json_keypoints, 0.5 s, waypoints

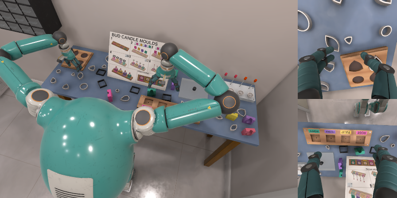R 332 -280 211, 0 0 -100, 0 100 0, 126, tips 0 -75 146, 12 74 147, -12 74 147. L 495 334 61, 2 0 -100, 33 94 1, 66, tips 0 42 146, 12 -41 146, -12 -41 147. Base. Camera -233 -288 929, 55 8 -83, 18 -98 3
{"right": {"points": [332.3, -279.6, 331.1, 332.4, -352.6, 211.1, 332.4, -206.5, 211.1], "thumb": [0.0, -74.9, 145.6], "index": [11.5, 73.6, 146.7], "middle": [-11.5, 73.6, 146.7]}, "left": {"points": [492.6, 333.9, 181.2, 509.0, 374.9, 61.6, 480.8, 293.4, 60.9], "thumb": [0.0, 42.4, 146.0], "index": [11.5, -40.9, 146.5], "middle": [-11.5, -41.0, 146.7]}, "base": [0.0, 0.0, 0.000]}

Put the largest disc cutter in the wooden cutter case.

{"right": {"points": [332.1, -279.5, 330.9, 332.2, -352.5, 210.9, 332.3, -206.4, 210.9]}, "left": {"points": [387.4, 240.2, 172.5, 421.6, 268.8, 52.9, 357.1, 210.5, 52.1], "thumb": [0.0, 42.6, 146.0], "middle": [-11.5, -41.6, 146.7]}, "base": [-0.1, -0.2, 0.000]}
